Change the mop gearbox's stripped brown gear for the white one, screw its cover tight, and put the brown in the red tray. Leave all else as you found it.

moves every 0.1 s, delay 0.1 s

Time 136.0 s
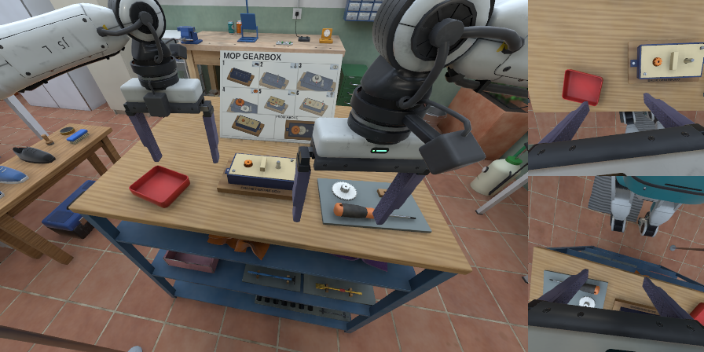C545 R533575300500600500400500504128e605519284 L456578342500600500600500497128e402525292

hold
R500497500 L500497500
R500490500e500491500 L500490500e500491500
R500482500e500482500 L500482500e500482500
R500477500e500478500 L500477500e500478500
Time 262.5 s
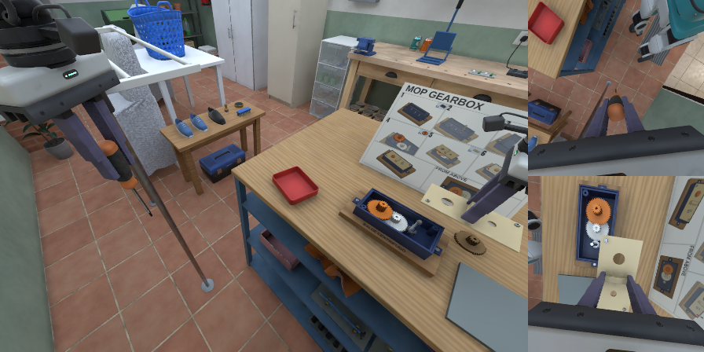C545 R619600324500600499573500569049e633540253 L437562316500600500479500402029e381514269

R463500528
R469500523
R482500513
hold
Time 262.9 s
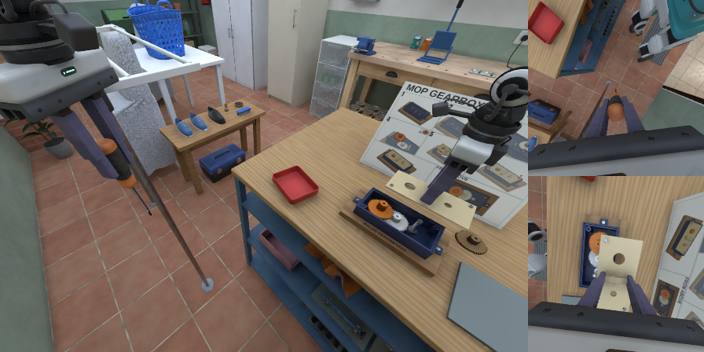C545 R604600335500600499572501569049e627540264 L437562316500600500479500402029e381513269

hold
hold
hold
R490500494
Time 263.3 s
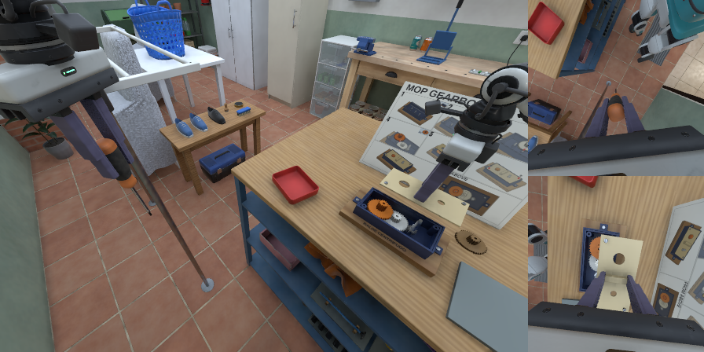C545 R603600335500600500572500569049e627540264 L437562316500600500479500402029e381513269

R480501487
R475501484
R476502485
R483511490
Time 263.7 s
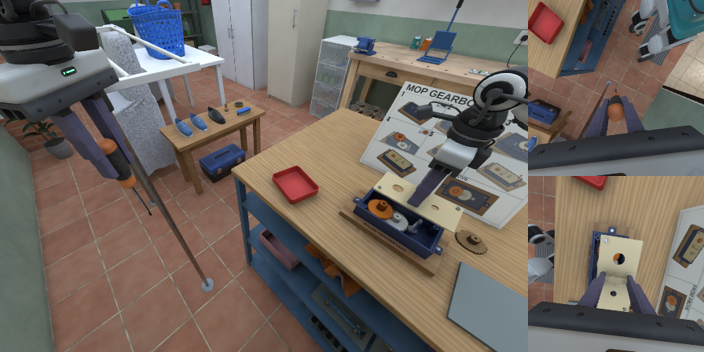C545 R595600330500600500572500569049e628540263 L437562316500600500479500402029e381513269

R491520495
R497521497
R499517499
R500513500
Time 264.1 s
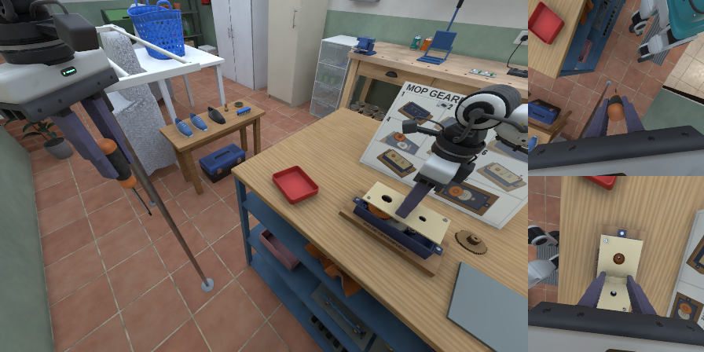C545 R591608327500600500572500569049e628543262 L437562316500600500479500402029e381513269

R500510500
R500510500
R500509500
R500505500
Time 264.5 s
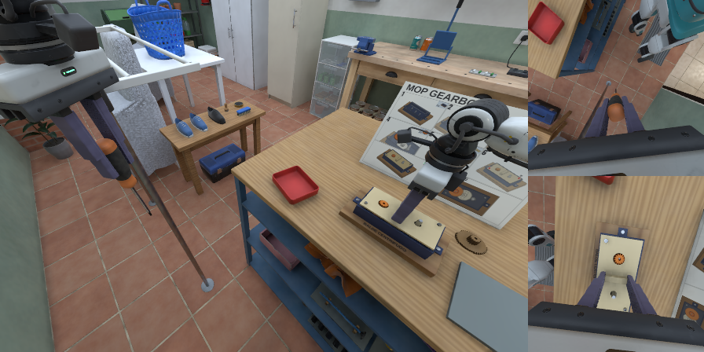C545 R591613327500600500572500569049e628545262 L437562316500600500479500402029e381513269

hold
R500503500
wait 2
R500501500
R500499500
R501499501
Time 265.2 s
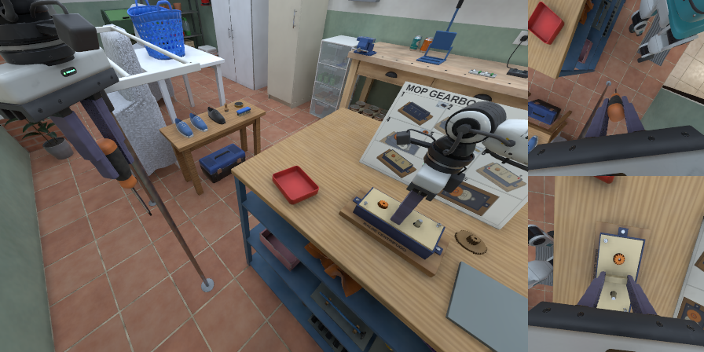C545 R591613328499600499572501569049e628545262 L437562316500600500479500402029e381513269

hold
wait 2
R500500500
R500501500
R500502500
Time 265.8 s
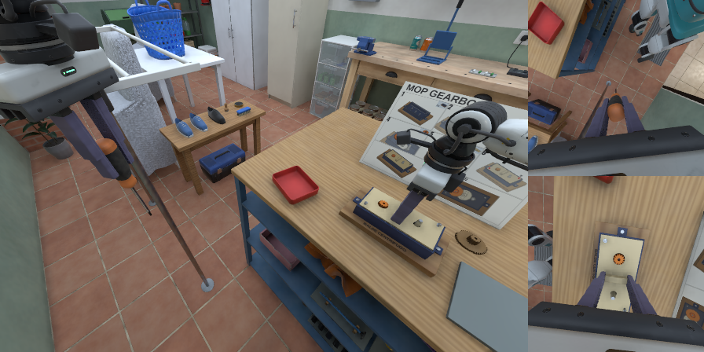C545 R592613328500600500572500569049e628545262 L437562316500600500479500402029e381513269

R500502500
hold
R500501500
hold
hold
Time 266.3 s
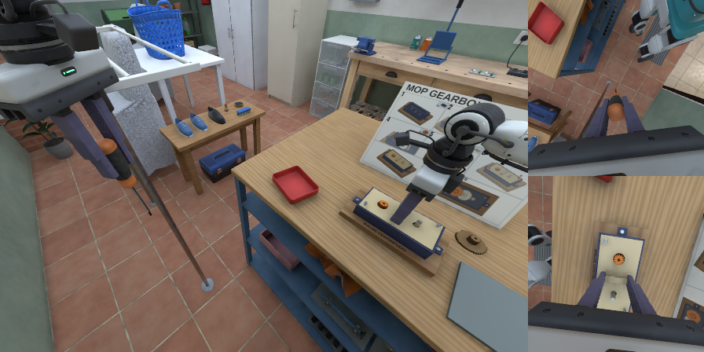C545 R592614328500600500572500569049e628545262 L437562316500600500479500402029e381513269

R500501500500499500521
hold
R501501500500500500500
hold
hold
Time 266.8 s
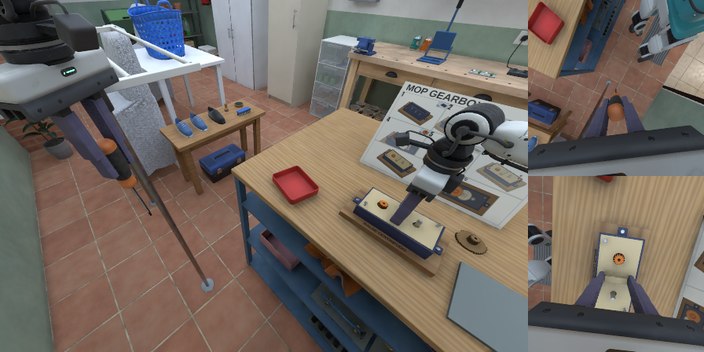C545 R592614328500600500572500569066e628545262 L437562316500600500479500402029e381513269

hold
R500495500
R500485500
R500474500
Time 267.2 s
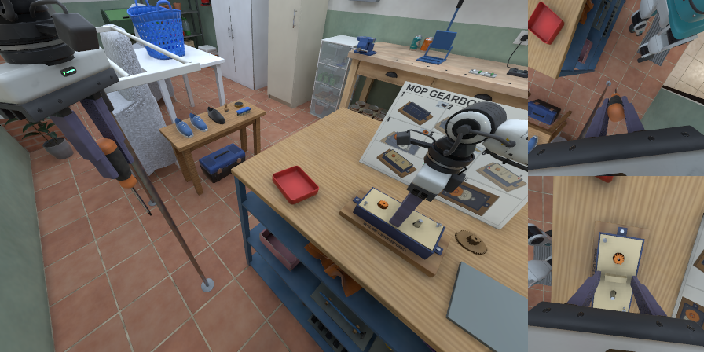C545 R592611328500600500572500569070e628544262 L437562316500600500479500402029e381513269

R500466500
R497461497
R491459494e499484502 Le500500500
R484461488500500500497
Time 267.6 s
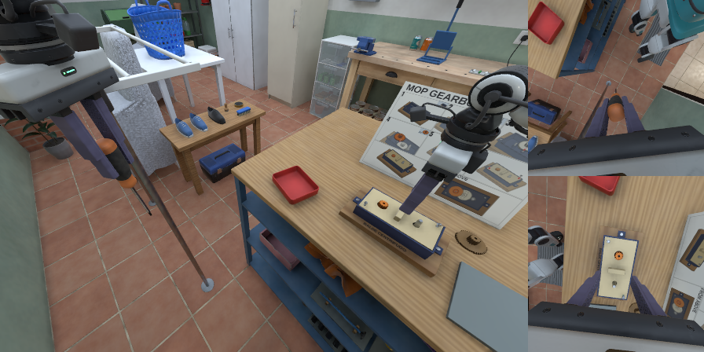C545 R590594327500600500572500569070e628539262 L437562316500600500479500402029e381513269

R477466482
R473471478499500500500
R471473478
R473476479499500500497
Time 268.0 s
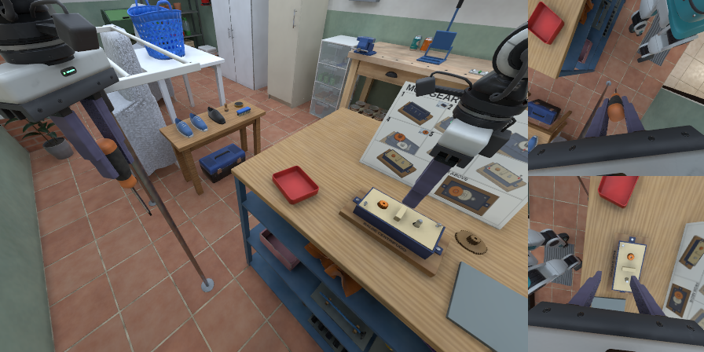C545 R579580318500600501572499569067e627534264 L437562316500600500479500402029e381513269

R477480482e496485504
R484486488e496484503
R493494495
hold
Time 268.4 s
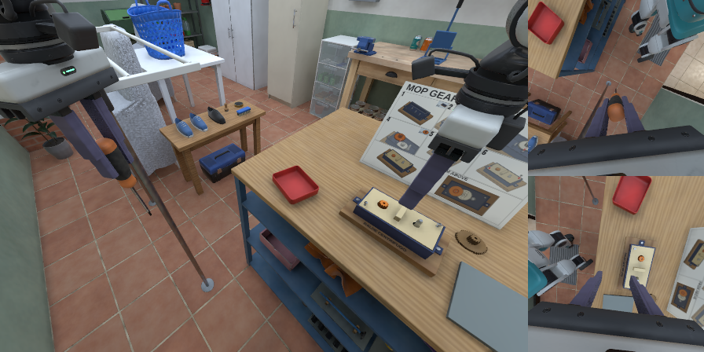C545 R572574312501600500572499569064e626529265 L437562316500600500479500402029e381513269

hold
hold
B500500498
B500500491
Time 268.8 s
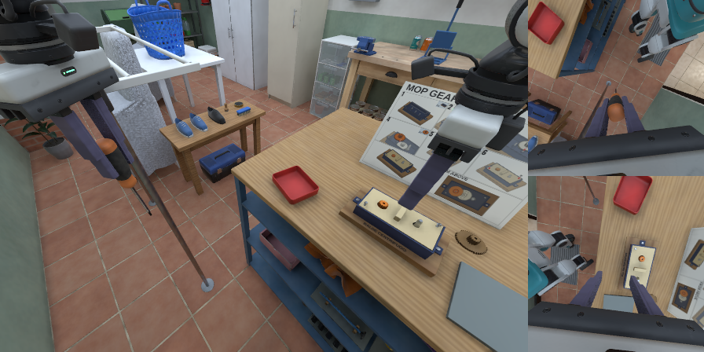C545 R572574312500600500572500569064e626529265 L437562316500600500479500402029e381513269

B500500481
R501500500 B500500470
B500500461
R501500499 L501499500 B500500453
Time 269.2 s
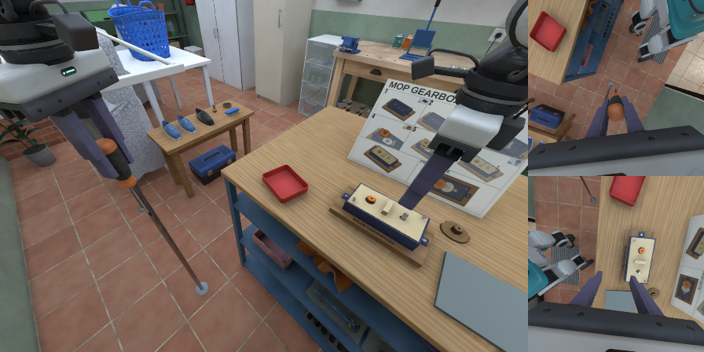C545 R572574312500600500572500569064e626529265 L437562316500600500479500402029e381513269

B500500445
L501500501 B500500438
R501500500 B500500433
B500500428
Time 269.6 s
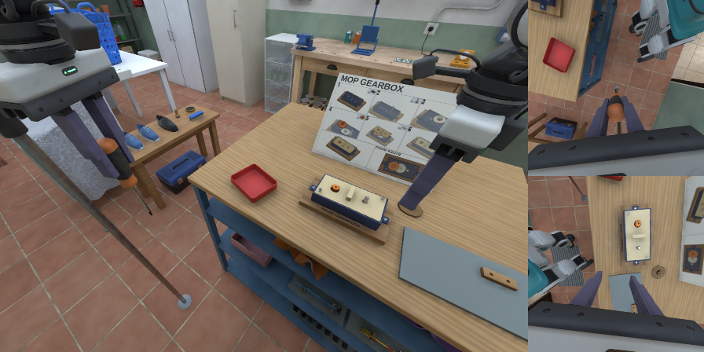C545 R572574312500600500572500569064e626529265 L437562317500600500479500402029e381513270

B500500425
B500500423
B500500422
B500500422
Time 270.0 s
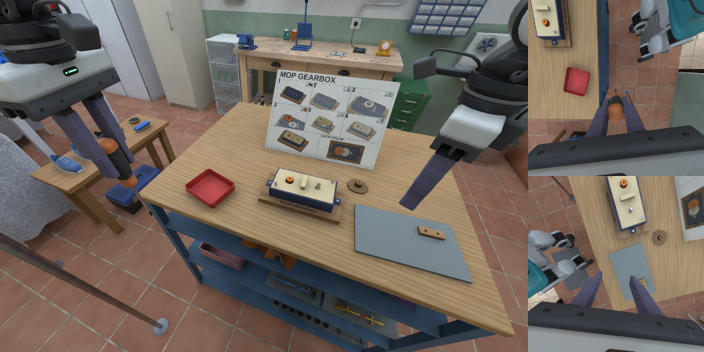C545 R572574312500600500572500569064e626529265 L437562317500600500479500402029e381513270

B500500424
B500500428
B500500432
B500500437
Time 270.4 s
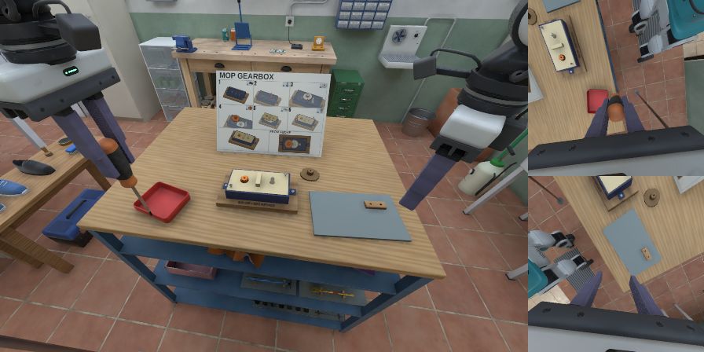C545 R572574312500600500572500569064e626529265 L437562317500600500479500402029e381513270

B500500444
B500500452
B500500461
R499500500 B500500470
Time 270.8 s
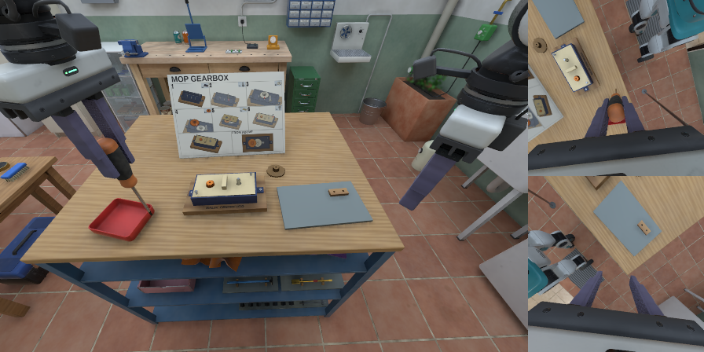C545 R572574312500600500572500569064e626529265 L437562317500600500479500402029e381513270

L499499499 B500500479
B500500489
R499500501
L499500500
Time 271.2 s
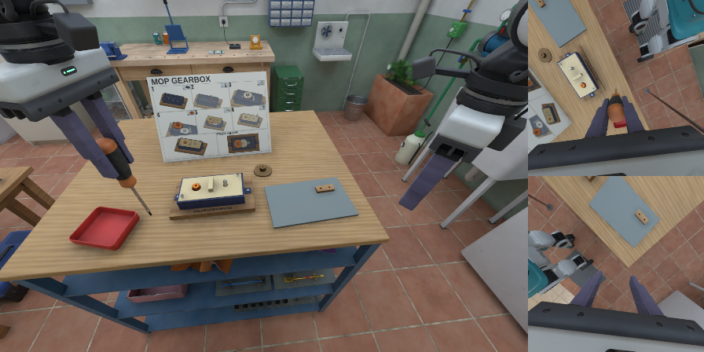C545 R572574312500600500572500569064e626529265 L437562316500600500479500402029e381513269

hold
hold
hold
L503501511500510500500
L506502523500520500500
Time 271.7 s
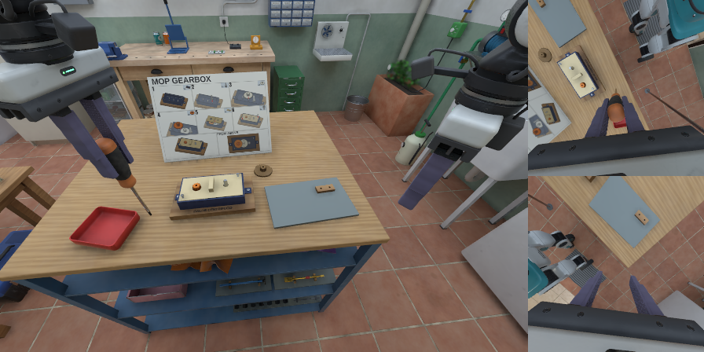C545 R572574312500600500572500569064e626529265 L437562317500600500477500403029e382513271

L508504533500528500500
L510505539501534500500
L510505540501536500500
L510505537501533500500
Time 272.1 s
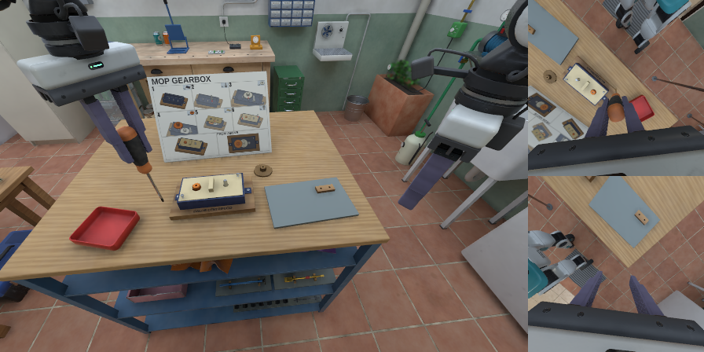C545 R572574312500600500572500569064e626529265 L441564332500600499436499423029e391514281

L507509526501523500500
L503511514502512500500
L501507505502505500500
L500502501
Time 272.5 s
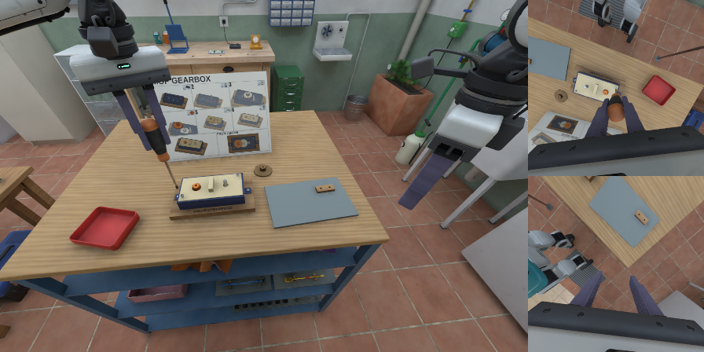C545 R572574312500600500572500569064e626529265 L443568342500600500416500445029e396516285

L500500500
hold
L500501500
L500508500
